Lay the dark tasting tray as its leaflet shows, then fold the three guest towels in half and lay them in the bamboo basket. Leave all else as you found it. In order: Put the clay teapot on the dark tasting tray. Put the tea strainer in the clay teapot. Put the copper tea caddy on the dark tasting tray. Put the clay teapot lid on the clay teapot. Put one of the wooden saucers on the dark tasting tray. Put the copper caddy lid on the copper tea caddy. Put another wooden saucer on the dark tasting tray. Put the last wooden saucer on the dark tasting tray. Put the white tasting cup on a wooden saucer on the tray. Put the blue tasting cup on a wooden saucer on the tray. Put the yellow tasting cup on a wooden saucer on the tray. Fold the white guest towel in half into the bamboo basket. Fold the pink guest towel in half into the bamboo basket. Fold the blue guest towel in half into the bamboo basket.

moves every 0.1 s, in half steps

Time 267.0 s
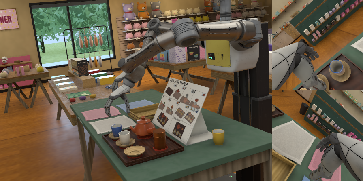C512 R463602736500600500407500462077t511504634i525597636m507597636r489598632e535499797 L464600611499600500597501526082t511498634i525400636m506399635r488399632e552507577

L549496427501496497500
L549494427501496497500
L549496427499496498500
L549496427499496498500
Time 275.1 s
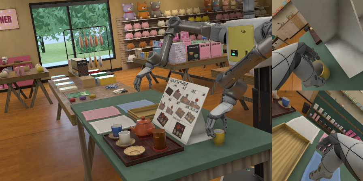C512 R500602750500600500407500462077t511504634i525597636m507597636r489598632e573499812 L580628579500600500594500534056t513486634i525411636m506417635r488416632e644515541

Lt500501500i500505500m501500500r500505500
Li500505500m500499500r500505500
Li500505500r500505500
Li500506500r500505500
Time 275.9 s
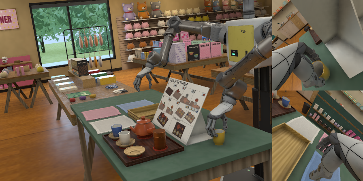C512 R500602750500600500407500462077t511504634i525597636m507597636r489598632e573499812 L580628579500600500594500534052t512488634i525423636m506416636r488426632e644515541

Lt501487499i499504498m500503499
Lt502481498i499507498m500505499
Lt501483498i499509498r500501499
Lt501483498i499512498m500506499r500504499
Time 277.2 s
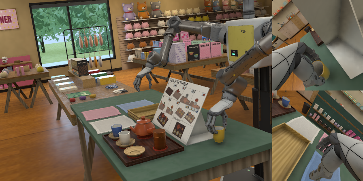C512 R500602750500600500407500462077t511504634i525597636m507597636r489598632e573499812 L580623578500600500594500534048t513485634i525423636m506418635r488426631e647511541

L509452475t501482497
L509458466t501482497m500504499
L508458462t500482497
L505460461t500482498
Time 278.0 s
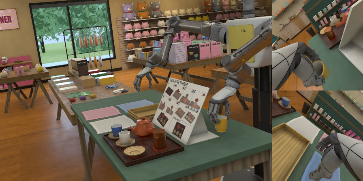C512 R500602750500600500407500462077t511504634i525597636m507597636r489598632e573499812 L579605564500600500594500534048t513485634i525423636m506418635r488426631e659495540

L481474476t500482497
L488480483t500482497
Lt500482498
Lt500482498
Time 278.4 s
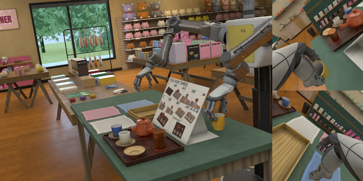C512 R500602750500600500407500462077t511504634i525597636m507597636r489598632e573499812 L576601560500600500594500534048t513485634i525423636m506418635r488426631e659493541

L503498501t500482498
Lt500482497
L502498499t499482497
Lt499482497 B506500500
Lt499482498 B517500500
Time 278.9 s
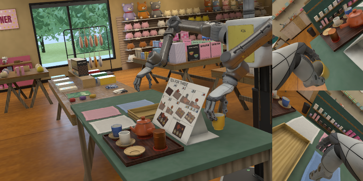C512 R500602750500600500407500462077t511504634i525597636m507597636r489598632e572499812 L576601560500600500594500534048t513485634i525423636m506418635r488426631e658493540

Lt499482498 B528500500
Lt499482497 B537501500
Lt499482497 B544501500
Lt499482497 B548501500
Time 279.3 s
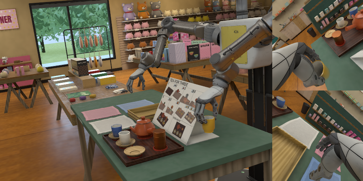C512 R485603744500600500407500462077t511504634i525597636m507597636r489598632e558499806 L561602554500600500594500534048t513485634i525423636m506418635r488426631e644493535

Lt499482497 B548500500
Lt499482497 B545500500
Lt499482498 B538501500
Lt499482498 B529501500
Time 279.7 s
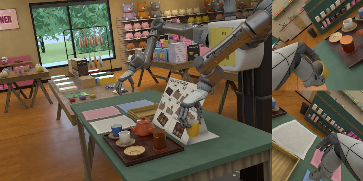C512 R468603737500600500407500462077t511504634i525597636m507597636r489598632e541499799 L543602547500600500594500534048t513485634i525423636m506418635r488426631e627493528

Lt499482498 B518500500
Lt498482497i499510498
Lt498482497
Lt498482497
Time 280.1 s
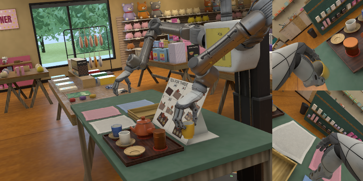C512 R464602735500600500407500462077t511504634i525597636m507597636r489598632e537499798 L539601545500600500594500534048t513485634i525423636m506418635r488426631e623492526

Lt498482497
R497502497 Lt498482497
Lt498482497
Lt498482497
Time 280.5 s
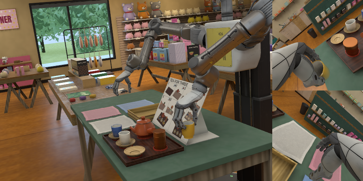C512 R464602735500600500407500462077t511504634i525597636m507597636r489598632e537499797 L539602545500600500594500534048t513485634i525423636m506418635r488426631e622493526

Lt498482497
Lt498482497
Lt498482497
L496500500t498482497
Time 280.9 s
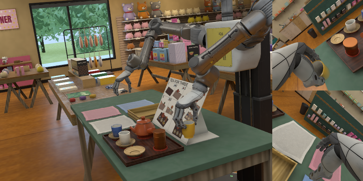C512 R464602736500600500407500462077t511504634i525597636m507597636r489598632e537499797 L540601545500600500594500534048t513485634i525423636m506418635r488426631e623493526

L478500499t498482497
L460498498t498482497
L442496497500498500500t497482497
L430496495t497482497
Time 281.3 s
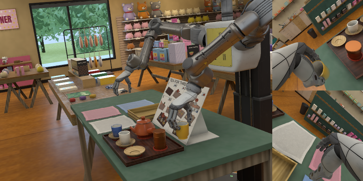C512 R464602735500600500407500462077t511504634i525597636m507597636r489598632e537499797 L531601544500600500594500535048t513485634i525423636m506418635r488426631e615493528

L427498497t497482497
L429498496499498503500t497482497
L428498494t497482497e432510525
L429498498501498502500t497482497e432508529
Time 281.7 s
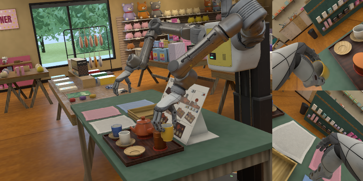C512 R464602736500600500407500462077t511504634i525597636m507597636r489598632e537499797 L515602543500600500593500536048t513485634i525423636m506418635r488426631e602494532

L428500505500498500500t497482497e435512530
L430502515498498501500t497482497
L433506527t497483497
L440510537t497483497
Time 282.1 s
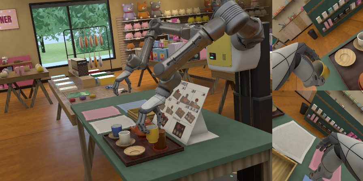C512 R464602736500600500407500462077t511504634i525597636m507597636r489598632e537499797 L499603547501600500593499537048t513485634i525423636m506418635r488426631e589497538

L445512545t497482497
L450514550t497482498
L452516551t497482498
L452520551t497482497
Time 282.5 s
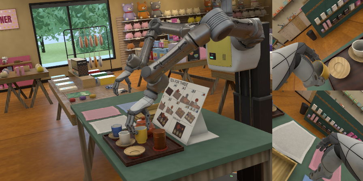C512 R464602736500600500407500462077t511504634i525597636m507597636r489598632e537499797 L487606557500600500593500537048t513485634i525423636m506418635r488426631e577502546

L455528548t496482497
L463532542t496482497
L481530528t496482497
L495524513t496482497r501502500
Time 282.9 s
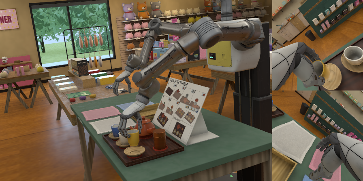C512 R464602736500600500407500462077t511504634i525597636m507597636r489598632e537499797 L479613566501600500593500537048t513485634i525423636m506418635r488426631e569509553

Lt496482497
L504500500t496483497
Lt496483497i499510498r500503499
Lt496482497
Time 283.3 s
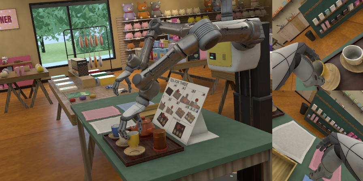C512 R464602736500600500407500462077t511504634i525597636m507597636r489598632e537499797 L479615566500600500593500537048t513485634i525423636m506418635r489426632e568510554

L503500501t496482497
L504504500t496482497
L504510498t496482497
L504516498t496482497
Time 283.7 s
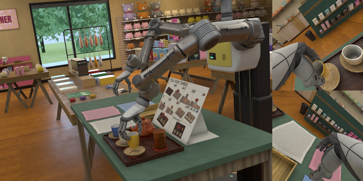C512 R464602736500600500407500462077t511504634i525597636m507597636r489598632e537499797 L479616566500600500593500537048t513485634i525423636m506418635r489426631e568511554

L503518501t496482497
L503518501t496482497
L502516499t496482497
L504514498t496482497
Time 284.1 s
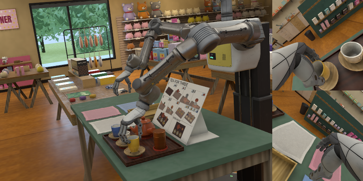C512 R464602736500600500407500462077t511504634i525597636m507597636r489598632e537499797 L479620566500600500593500537048t513485634i525423636m506418635r489426631e567515555

L504508500t496482497
Lt496482497
Lt495482497
Lt495482497
Lt495482497
Lt495482497
L504500498t495482497
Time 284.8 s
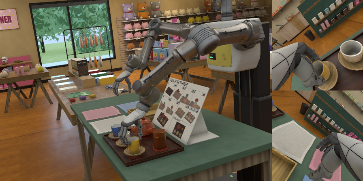C512 R464602736500600500407500462077t511504634i525597636m507597636r489598632e537499797 L479622566500600500593500537048t513485634i525423636m506418635r489426631e567515555

Lt495482497
L504502500t495482497
Lt495482497
L503502501t495482497
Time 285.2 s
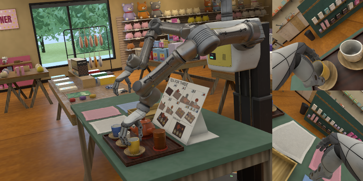C512 R464602736500600500407500462077t511504634i525597636m507597636r489598632e537499797 L479622566500600500593500537048t513485634i525423636m506418635r489426631e567516555

Lt495482497
L504500498t495482497
L504500498t495482497
L504502500t495482497
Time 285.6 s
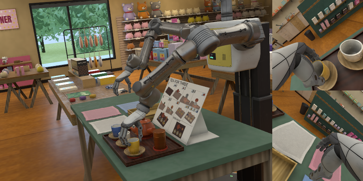C512 R464602736500600500407500462077t511504634i525597636m507597636r489598632e537499797 L479623566500600500593500537048t513485634i525423636m506418635r489426631e566517555

L504502500t495482497
Lt495482497
L504500498t495482497
L504502500t495482497
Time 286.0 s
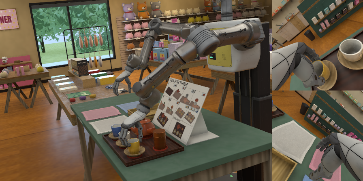C512 R464602736500600500407500462077t511504634i525597636m507597636r489598632e537499797 L479624566500600500593500537048t513485634i525423636m506418635r489426631e566517555

L504502500t495482497
L504502500t495482497
L504504500t495483497
L504506500t495483497
L504498498t495483497
Lt494482497
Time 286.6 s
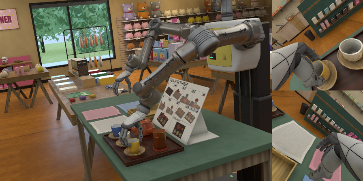C512 R464602736500600500407500462077t511504634i525597636m507597636r489598632e537499797 L479624566500600500593500537048t513485634i525423636m506418635r489426631e566517555

Lt494482497
Lt494482497
Lt494482497
Lt494482497
Lt495486498i499508498m500503499r500502500
Lt498495500i500503500m500501500r500501500
Lt500501500i500499500m500499500r500499500
hold
Li500499500m500499500r500499500
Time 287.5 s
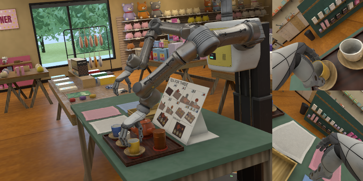C512 R464602736500600500407500462077t511504634i525597636m507597636r489598632e537499797 L479624566500600500593500537052t512487634i525421636m506417635r488425632e566517555

Lt500501500i500499500m500499500r500499500
Lt500502500i500497500m500497500r500497500
Lt499506500i500492500m500494500r500492500
Lt499507500i500487500m500491500r500487500
L503498501t499509500i499485500m500489500r500482500
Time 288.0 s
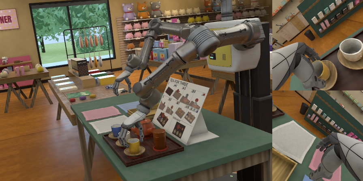C512 R464602736500600500407500462077t511504634i525597636m507597636r489598632e537499797 L479624566500600500593500537067t511493634i525411636m506410635r488414632e566517555

Lt499505500r500485500
Lt500502500m500495500
Lt500499500
hold
hold
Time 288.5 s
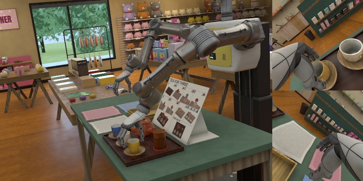C512 R464602736500600500407500462077t511504634i525597636m507597636r489598632e537499797 L478624566500600500593500537077t511496634i524403636m506403635r488402632e566517555

L504482500t500499500
L504464500
L504446500
L504438500
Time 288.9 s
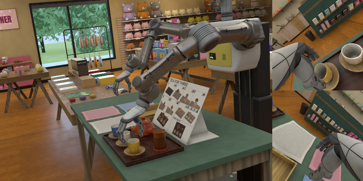C512 R464602736500600500407500462077t511504634i525597636m507597636r489598632e537499797 L479616566500600500593501537076t511495634i524403636m506403635r488402632e568513554

L504432498
L504436500
L502450499
L503468501
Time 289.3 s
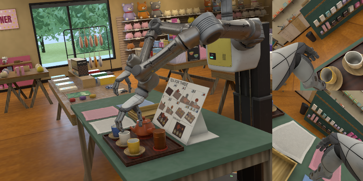C512 R464602736500600500407500462077t511504634i525597636m507597636r489598632e537499797 L479604566500600500593500537076t511495634i524403636m506403635r488402632e571504552

L502482499
hold
hold
hold
B500498500
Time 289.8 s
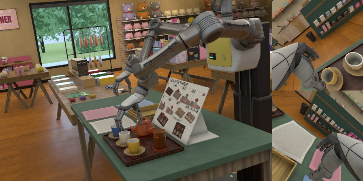C512 R464602736500600500407500462077t511504634i525597636m507597636r489598632e537499797 L478603566500600500593500537076t511495634i524403636m506403635r488402632e571503552

B500493500
B499485500
B498477500
B498470500
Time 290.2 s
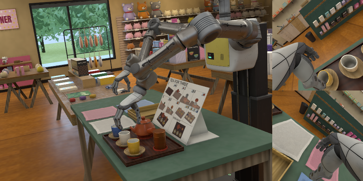C512 R462602742500600500407500462077t511504634i525597636m507597636r489598632e535499803 L476603573500600500593500537076t511495634i524403636m506403635r488402632e569503557

B498463500
B497456500
B496450500
L503498503 B496445500
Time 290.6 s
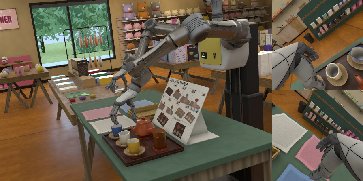C512 R456602761500600500407500462077t511504634i525597636m507597636r489598632e530499820 L470603592500600500593500537076t511495634i524403636m506403635r488402632e564503575

B496440500
B496437500
B496435500
B496434500
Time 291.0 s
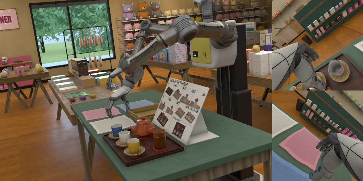C512 R447602788500600500407500462077t511504634i525597636m507597636r489598632e521499846 L462603618500600500593500537076t511495634i524403636m506403635r488402632e556503600

B495433500
B495434499
B496435500
B496438500
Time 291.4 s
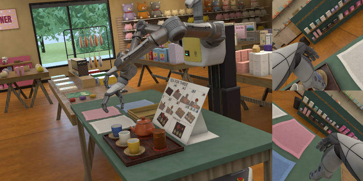C512 R439602815500600500407500462077t511504634i525597636m507597636r489598632e513499873 L453602646500600500593500537076t511495634i524403636m506403635r488402632e547503628

B496441500
B496445500
B497450500
B497457499
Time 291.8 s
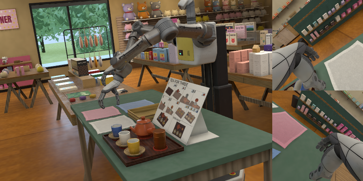C512 R432602837500600500407500462077t511504634i525597636m507597636r489598632e505499896 L446603668500600499593500537076t511495634i524403636m506403635r488402632e540503650

B497463500
B498470500
B499477500
B499485500
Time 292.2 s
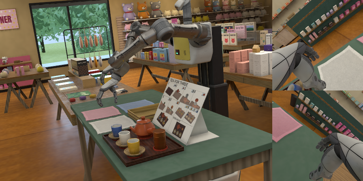C512 R428602848500600500407500462077t511504634i525597636m507597636r489598632e501499909 L443603679500600499593500537076t511495634i524403636m506403635r488402632e535503663

B499493500
hold
hold
hold
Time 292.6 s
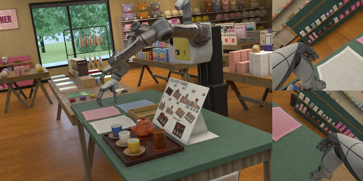C512 R428602849500600500407500462077t511504634i525597636m507597636r489598632e501499911 L443603679500600500593500537076t511495634i524403636m506403635r488402632e535503665

hold
hold
hold
hold
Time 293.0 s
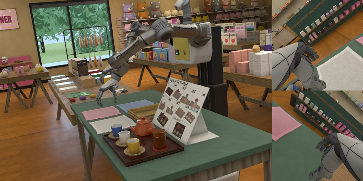C512 R428602849500600500407500462077t511504634i525597636m507597636r489598632e501499911 L442603680500600500593500537076t511495634i524403636m506403635r488402632e535503665

hold
R505500476t501503500i500499500m500497500r500498500 L506504498t501496500i500501499m500503500r500502500
R505504450t501507500i500496500m500494500r500494500 L508508494t501493500i500504499m500506500r500505500
R506506428t502510501i500492500m500491500r500491500 L509514492500502500500t502490500i500508500m500509500r500509500
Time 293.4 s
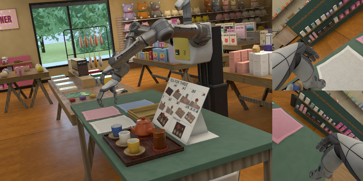C512 R428603842500600500407500462069t512509634i525595636m507593636r489594632e498500909 L443604679500600500593500537068t512491634i524406635m506407635r488405632e535504665

R506508413500498500500t502511501i500490500m500490500r500490500 L511516491t501495500i500510500m500511500r500510500
R508508407t501504500i500490500m500495500r500495500 L513518490501502502500t501495500i500506500m500505500r500505500
R510508407501498502500t500502500i500497500m500496500r500496500e448516444 L513516490499502503500t501496500i500505500m500504500r500504500
R511508408t500502500i500497500e447514438 L513516490r500503500
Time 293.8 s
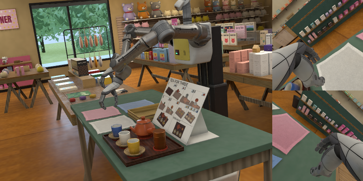C512 R429606823500600500408500461054t513516634i525586636m507585636r489586632e488503899 L445608677499600499594501535053t513484634i524414635m506415635r488413632e536506663

R509508409t500503499i500498499m500498499r500498500e448518435 L513516490500502500500t500498500
R506508408498498501500t500500499m500499500e451518432 L513518490500504500500t500493500i500505500m500503500
R508510407t500501500e454518428 L513518490t500501500i501500500m501500500
R508508407i500501500e458520427 L513518490501502502500t500500501m501500500
